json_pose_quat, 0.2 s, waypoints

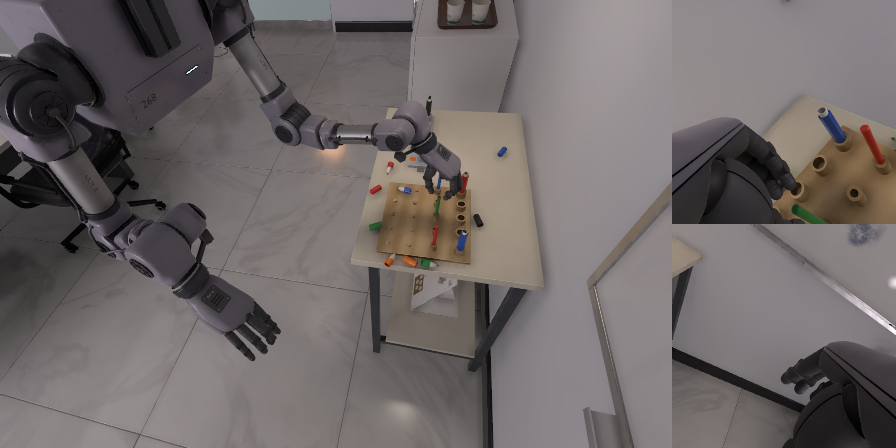R 380 -280 208, 0 0 -100, 100 0 0, 96, tips 15 -12 123, 26 105 124, 5 106 125, -16 106 122, -40 102 103. L 592 273 125, 0 0 -100, -100 1 0, 26, tips 15 -27 125, 22 -68 126, 5 -68 125, -11 -40 66, -27 -37 59. Base. Camera 726 -431 849, -36 52 -77, 88 46 -10
{"right": {"position": [0.380, -0.280, 0.208], "rotation": [0.001, 0.708, 0.707, -0.001], "gripper": 0.096, "thumb": [0.015, -0.012, 0.123], "index": [0.026, 0.105, 0.124], "middle": [0.005, 0.106, 0.125], "ring": [-0.016, 0.106, 0.122], "little": [-0.040, 0.102, 0.103]}, "left": {"position": [0.592, 0.273, 0.125], "rotation": [0.000, 0.705, -0.709, -0.002], "gripper": 0.026, "thumb": [0.015, -0.027, 0.125], "index": [0.022, -0.068, 0.126], "middle": [0.005, -0.068, 0.125], "ring": [-0.011, -0.040, 0.066], "little": [-0.027, -0.037, 0.059]}, "base": [0.000, 0.000, 0.000]}

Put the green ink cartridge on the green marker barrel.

{"right": {"position": [0.379, -0.280, 0.208]}, "left": {"position": [0.591, 0.272, 0.107], "rotation": [0.001, 0.703, -0.712, 0.001], "gripper": 0.017, "thumb": [0.016, -0.031, 0.123], "index": [0.022, -0.065, 0.125], "middle": [0.005, -0.065, 0.125], "little": [-0.027, -0.037, 0.060]}}
